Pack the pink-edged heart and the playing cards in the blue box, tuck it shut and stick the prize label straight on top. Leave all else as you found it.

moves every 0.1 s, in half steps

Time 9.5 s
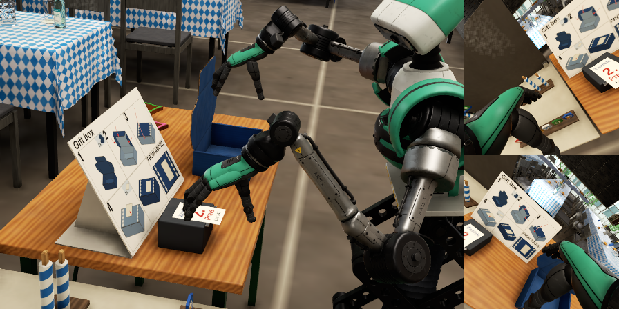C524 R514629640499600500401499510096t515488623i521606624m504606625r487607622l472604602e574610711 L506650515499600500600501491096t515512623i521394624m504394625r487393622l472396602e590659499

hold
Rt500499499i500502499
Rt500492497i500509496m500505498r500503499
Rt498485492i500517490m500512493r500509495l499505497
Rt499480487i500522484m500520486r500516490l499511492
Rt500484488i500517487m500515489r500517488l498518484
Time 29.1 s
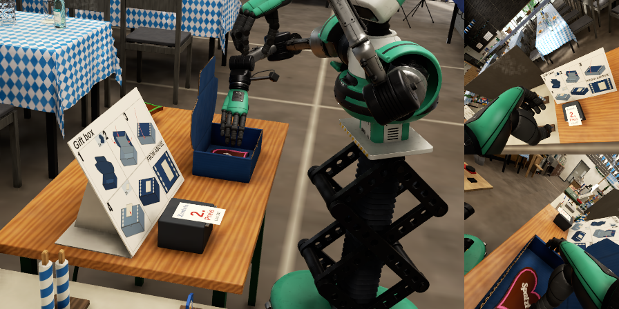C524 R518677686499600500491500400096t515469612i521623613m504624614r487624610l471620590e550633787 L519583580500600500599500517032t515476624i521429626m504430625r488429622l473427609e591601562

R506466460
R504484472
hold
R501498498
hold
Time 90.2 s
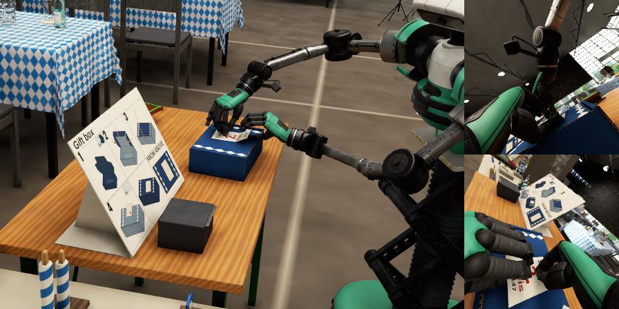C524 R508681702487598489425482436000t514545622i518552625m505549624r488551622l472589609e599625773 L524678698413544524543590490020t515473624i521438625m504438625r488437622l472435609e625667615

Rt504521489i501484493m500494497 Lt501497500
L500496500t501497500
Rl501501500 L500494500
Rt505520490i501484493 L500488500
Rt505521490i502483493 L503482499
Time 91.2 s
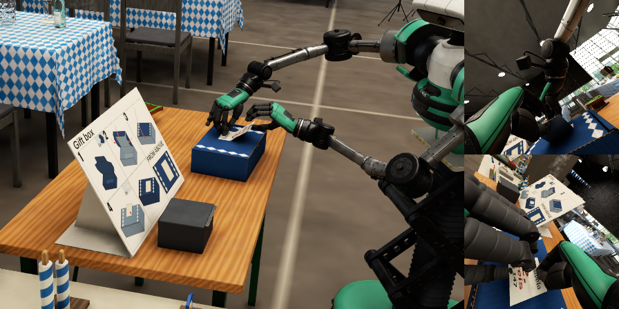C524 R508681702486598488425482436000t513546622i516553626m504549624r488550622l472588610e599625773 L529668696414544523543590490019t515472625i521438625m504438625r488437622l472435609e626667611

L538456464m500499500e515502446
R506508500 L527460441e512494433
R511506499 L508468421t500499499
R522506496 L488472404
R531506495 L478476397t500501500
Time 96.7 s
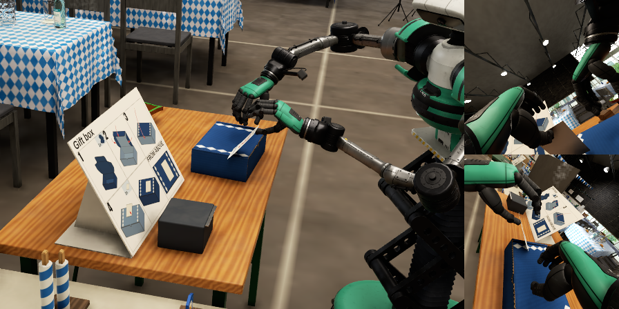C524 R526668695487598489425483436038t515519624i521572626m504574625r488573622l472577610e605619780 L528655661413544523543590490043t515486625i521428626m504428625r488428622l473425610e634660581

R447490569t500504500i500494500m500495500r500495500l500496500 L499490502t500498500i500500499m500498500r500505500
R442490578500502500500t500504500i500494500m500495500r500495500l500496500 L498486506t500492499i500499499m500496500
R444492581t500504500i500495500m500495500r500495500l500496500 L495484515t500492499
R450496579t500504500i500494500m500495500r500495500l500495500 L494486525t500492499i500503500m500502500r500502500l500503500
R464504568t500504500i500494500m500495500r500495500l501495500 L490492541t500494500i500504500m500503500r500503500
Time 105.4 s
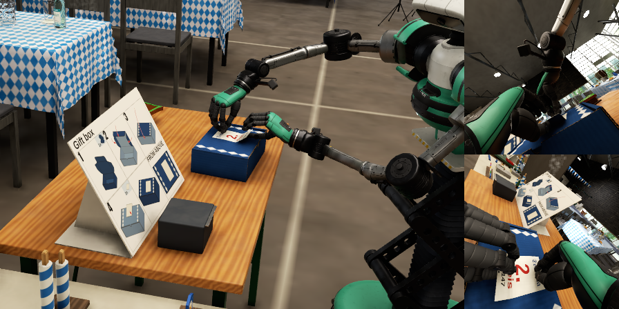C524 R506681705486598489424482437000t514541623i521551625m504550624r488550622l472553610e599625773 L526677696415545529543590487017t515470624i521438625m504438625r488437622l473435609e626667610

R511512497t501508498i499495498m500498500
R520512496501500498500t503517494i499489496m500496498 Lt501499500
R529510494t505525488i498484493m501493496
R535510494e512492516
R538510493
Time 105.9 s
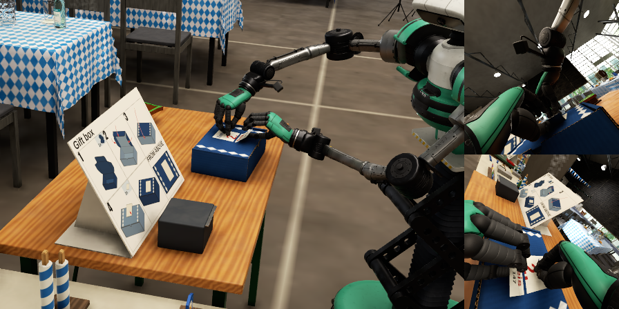C524 R511682704486598489424482437000t514547622i522550625m504550624r488550622l472553610e601624775 L526677696415544529543590487016t515469624i521438625m504438625r488437622l473435609e626667610

R535508496t504521489
R528510496
R519510500 Lt500499500
R511512499
hold
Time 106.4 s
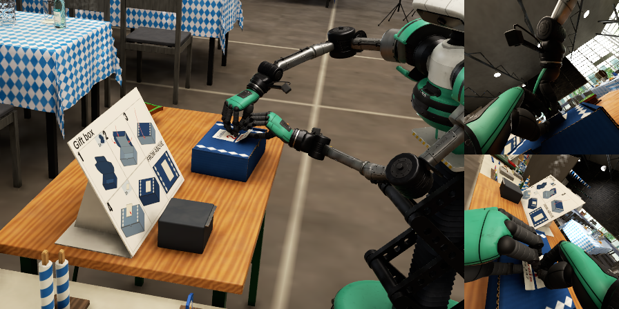C524 R516682703486598489424482437000t514547622i522550625m505551624r488550622l472553610e604623778 L526677696415544529543590487016t515469625i521438625m504438625r488437622l473435609e626667610

hold
hold
L503500499t500499499
L507500498
L511498497
L514496496e502500488
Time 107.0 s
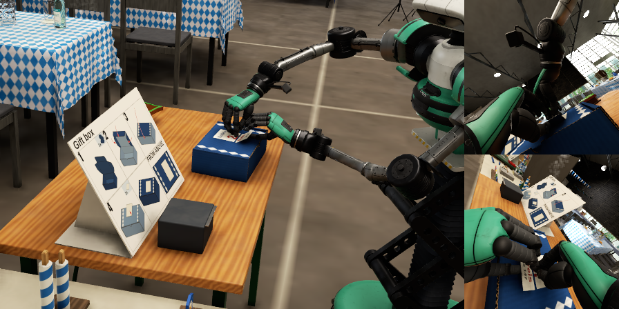C524 R516682703486598488424482437000t514547622i522550625m505550624r488550622l472553610e604623778 L528677696415545529543590487018t515471624i521438625m504438625r488437622l473435609e627668609

L516496495
L518494495t501496499
L523496494
L518496495t500498500
L509498497t500501501
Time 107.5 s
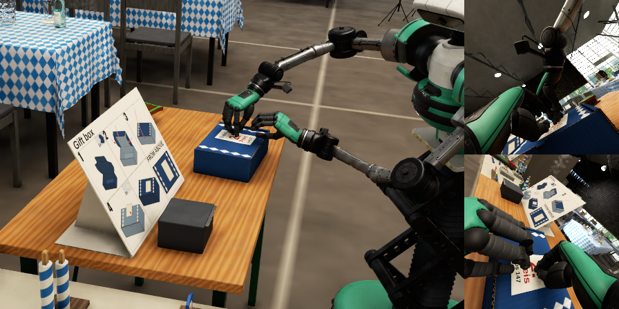C524 R517682703486598488424482437000t514547622i522550625m505550624r488550622l472553610e604623778 L532676695415544529543590488015t515468624i521438625m504438625r488437622l473435609e629668606

L503500499
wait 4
L497502501
hold
L497502501
hold
hold
hold
L507496498t500505500i500495500m500495500r500495500l500495500
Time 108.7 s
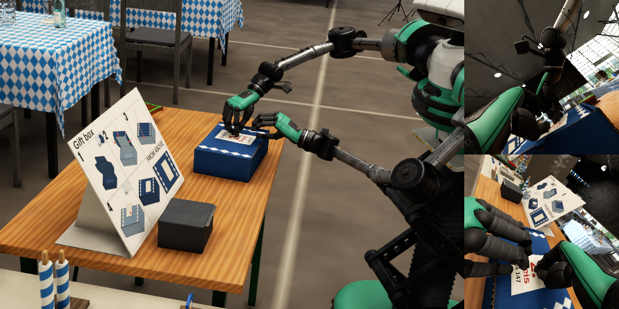C524 R517682703486598488424482437000t514547622i522550625m505550624r488550622l472553610e604623778 L533676695415544529543590488016t515469625i521438625m504438625r488437622l473435609e629669606

L517490493t500511500i500489500m500489500r500490500l500490500
L525478480t500515500i500484500m500485500r500487500l500487500
L529468467t500512500m500488501r500489500l500488500
R501510503 L525460445i500493500r500492500
R504510501 L516460428m500497500e517482426
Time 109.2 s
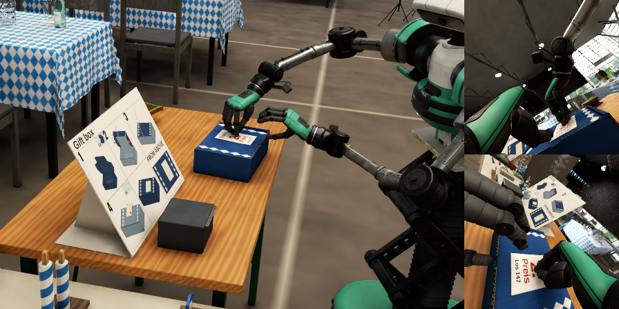C524 R517682703486598488424482437000t514547622i522550625m505550624r488550622l472553610e604623778 L539670688415544529543590488048t515484625i521422626m504422626r488422622l472419610e633669597

R506508500 L497462413
R511506497 L483466405
R519504493t504520490 L474468400
R526504489 L472472401e516462434
R533504487 L473474410
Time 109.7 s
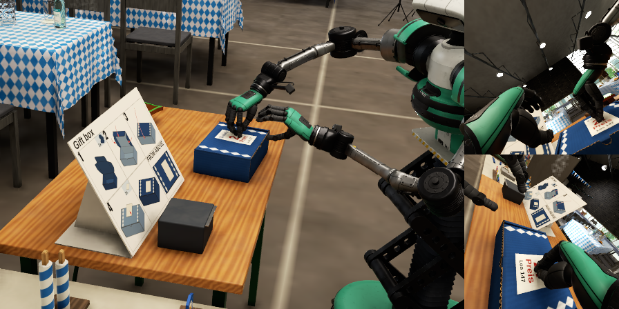C524 R520682702486598489424482437000t514547622i522550625m505550624r488550622l472553610e605623779 L536661664415545529543590487050t515485625i521421626m504420625r488420622l472419610e637661578

R538504487 L476478421
R538504487t504517491i497487494m500493497 L484484445
R533506487t502509496i498492497m499496499 L490490464
R523506486t504517491i499487494m500494497 L495496482
R515506484t505521490i499484493m501493497
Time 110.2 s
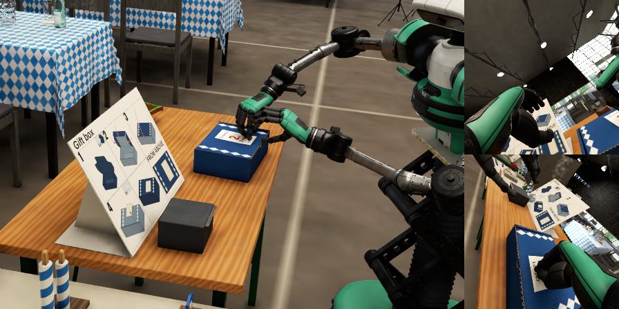C524 R527682698486598489424482437000t513546622i521551626m503550625r488550622l472553610e607623781 L532658651415544529543590487050t515485625i521421626m504420625r488420622l472419610e641656571

R504506480
R493504477i495491495
R475504480
R462504486 L500500500
R448504499i496490495e475496473
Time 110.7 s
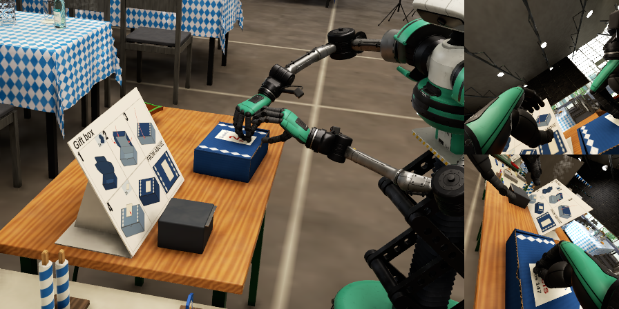C524 R524682693486598489424482437000t515550621i524546624m504550624r488550622l472553610e603625777 L532658651415544529543590488050t515485625i521421626m504420625r488420622l472419610e641657571

R440502511
R439502523t503514493i495492496
R446502527t501505497i496498499m500497499
R460502536t500496501i498501501m499499500
R477502541t500493502i501502502m499500501
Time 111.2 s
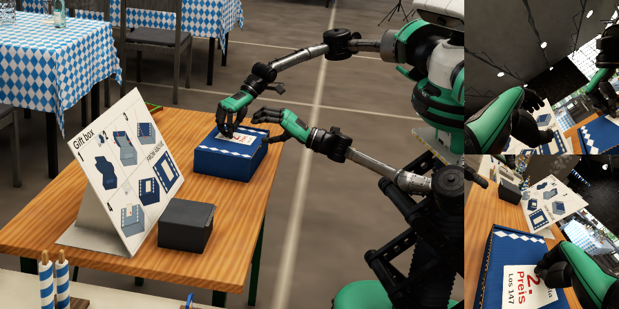C524 R511681698487598489424483437000t514550621i522547624m504550624r488550622l472553610e599624772 L532658651415544529543590488050t515485625i521421626m504420625r488420622l472419610e641657571

R502504542t500493501i501502501
R522504538t500493501m500501501
R540504525t499494501i501503501
R551504510t499494501
R560506496i502504501
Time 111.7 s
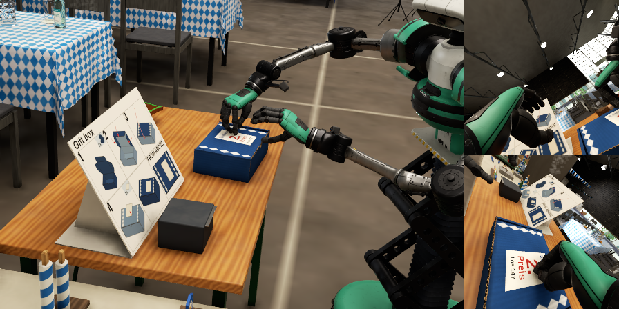C524 R515681705486598489424482437000t513548620i523547625m503549624r488550622l472553610e605623779 L532658651415544529543590487050t515485625i521421626m504420625r488420622l472419610e641657571

R562506488t498494501
R559504485t498494501m499502502
R553504485t498494501i502505502
R539504489t497494501i502506502m499503502
R527504494t497494501e506492506
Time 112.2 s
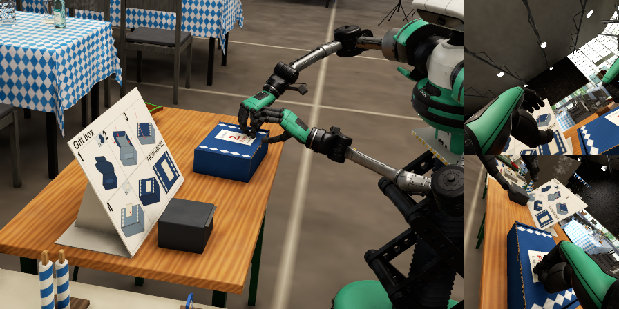C524 R529682702486598489424482437000t513546619i524547625m503548624r488550622l472553610e610623784 L532658651415544529543590488050t515485625i521421626m504420625r488420622l472419610e641657571

Ri502506502
hold
Ri500501500
hold
R503504499i498498499
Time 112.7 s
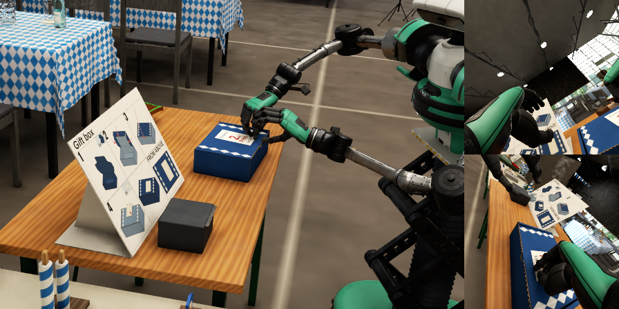C524 R531682702486598489424482437000t512542620i525551626m503549625r488550622l472553610e610622784 L532658651415544529543590488050t515485625i521421626m504420625r488420622l472419610e641656571

hold
Rt499503499i498496499m500500501
Rt500513495i498491497m500497499 L500498500
Rt501522489i497487494m501495497
Rt500513494i498492496m501497498
Rt499503499i498501500m501499500 L501500498
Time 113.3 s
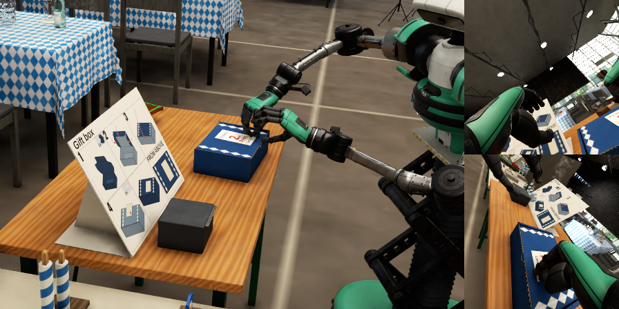C524 R531682701486598489424482437000t512547618i523542622m502551625r488550622l472553610e610622784 L532657651415544529543590488050t515485625i521421626m504420625r488420622l472419610e641656571

Rt498494502i499507503m501500501
R500500500t498492502i500508503m500502501r500503500l500502500
R500494500t498483503i502516504m499512503r500508500l500508501
R501480504t498474502i502522502m498523502r500519501l499521500
R504464514t500475502i501526501m500519501r500521500l500519500
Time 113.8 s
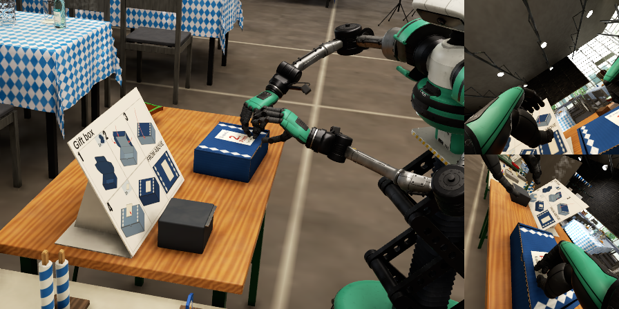C524 R531681702487598489424483437015t509530622i523558628m502562627r488559622l472562610e611622785 L532658651415544529543590488050t515485625i521421626m504420625r488420622l472419610e641656571

R508452530t502484501m501513499r500514499
R513446546t503494501i498510498m500508499r500506499l501509499
R518444564m501505499r500505500
R522446578t502501501
R521452580l500501500
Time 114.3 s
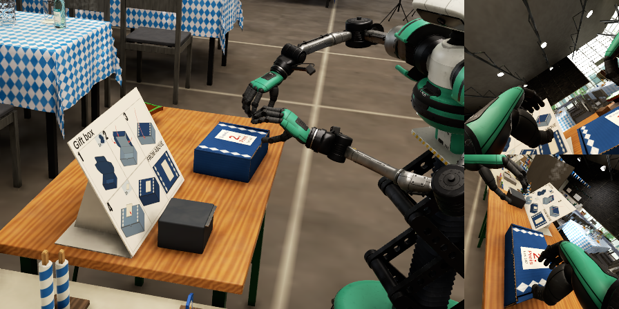C524 R534669712486598489424482437046t512515623i522577626m502577626r488575622l472579609e621616792 L532657651415544529543590488050t515485625i521421626m504420625r488420622l472419610e641656571

R519458573t502501501
R516468557
R511478539m501500499 L500500500
R506486523
hold
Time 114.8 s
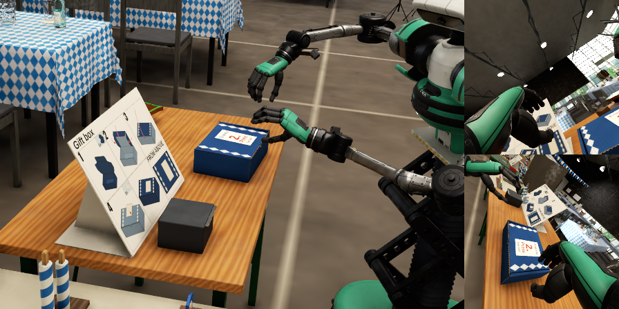C524 R539660728486598489424482437045t514516624i522577626m504577625r488577622l472579609e631613797 L532657651415544529543590487050t515485625i521421626m504420625r488420622l472419610e641656571

Rt501500500
hold
Rm500499500
hold
hold
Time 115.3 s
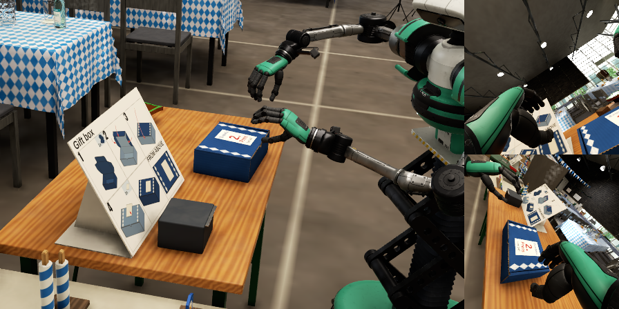C524 R539660728487598489424483437045t515516624i522577626m504577625r488577622l472579609e631613797 L532657651415544529543590488050t515485625i521421626m504420625r488420622l472419610e641656571

hold
hold
hold
hold
hold
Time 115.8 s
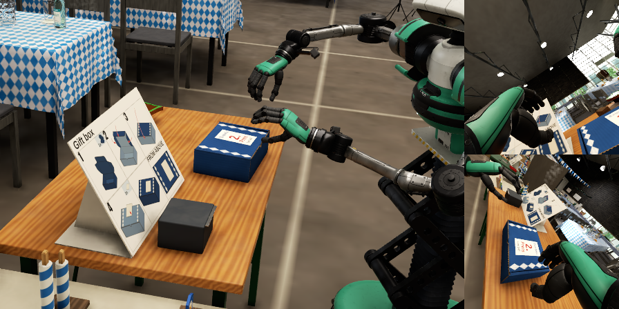C524 R539660728487598489424483437045t515516624i522577626m504577625r488577622l472579609e631613797 L532657651415544529543590488050t515485625i521421626m504420625r488420622l472419610e641656571

done
